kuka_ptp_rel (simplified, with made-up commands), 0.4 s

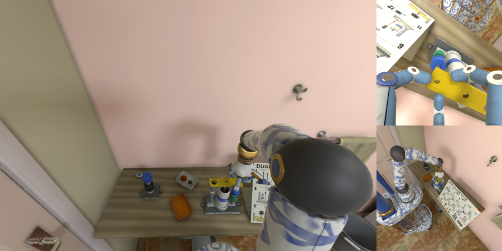R joints 11 9 -2 119 0 52 -104, 418 -86 201, 0 -1 -100, -1 100 -1, 38, tips 0 -23 132, 26 14 132, -26 14 132. Torso joints 532. Base. Camera 29 149 776, 83 -1 -55, -2 -100 0

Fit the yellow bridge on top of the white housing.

PTP_REL {A1 -0.38, A2 0.81, A3 0.13, A4 0.64, A5 -0.69, A6 -1.55, A7 0.75}
GRIP(23.2)
